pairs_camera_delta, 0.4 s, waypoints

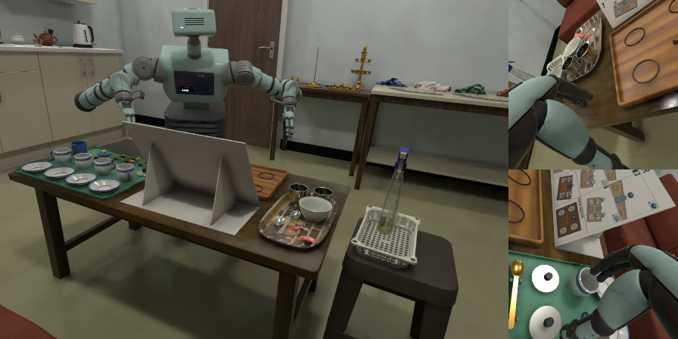R -489 -153 1234, -6 93 36, 44 35 -83, 67, tips 13 0 104, 18 79 105, 4 79 105. L 144 -168 1383, -6 93 36, -11 -37 92, 81, tips 13 11 103, 18 -89 104, 3 -89 105. Base. Camera 497, 6 -93 -36

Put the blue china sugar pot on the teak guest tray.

R: position x=-134 y=-25 z=+43 rotation rx=+0.8 ry=-14.9 rz=-5.6 grip=+7 thumb thumb_x=+0 thumb_y=-4 thumb_z=+0 index index_x=+0 index_y=+4 index_z=+0 middle middle_x=+0 middle_y=+4 middle_z=+0 | L: position x=+0 y=+0 z=+0 thumb thumb_x=+0 thumb_y=-1 thumb_z=+0 index index_x=+0 index_y=+1 index_z=+0 middle middle_x=+0 middle_y=+0 middle_z=+0 | base forward=+0 left=+0 turn_left=+0.0
